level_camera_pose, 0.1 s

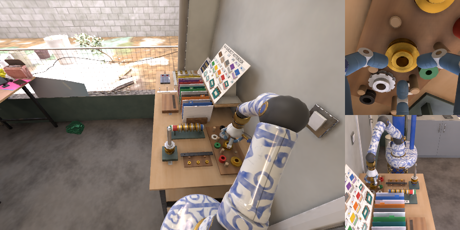R 339 677 496, -1 100 0, -100 -1 -5, 43, tips 0 -30 133, 26 15 132, -25 15 133. Base. Camera 735, 0 68 74, 100 0 0
R585669374499600500400499495043t500500500i500500500m500500500 B500500500

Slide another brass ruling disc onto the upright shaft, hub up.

R585670374499600500400499495043t500500499i499500500
